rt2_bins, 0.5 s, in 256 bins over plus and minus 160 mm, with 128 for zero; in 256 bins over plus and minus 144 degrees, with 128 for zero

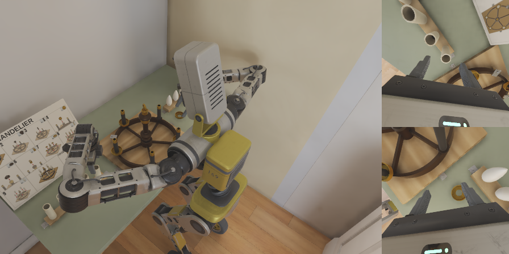R 352 -253 89, 22 43 -88, 89 -45 0, 76. L 393 291 134, 0 0 -100, 64 -77 0, 71. Base. Camera -284 627 1147, 36 -57 -74, -79 -61 8

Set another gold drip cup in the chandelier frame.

0 145 106 94 128 128 118 80 128 128 124 128 128 128 90 128 128 128
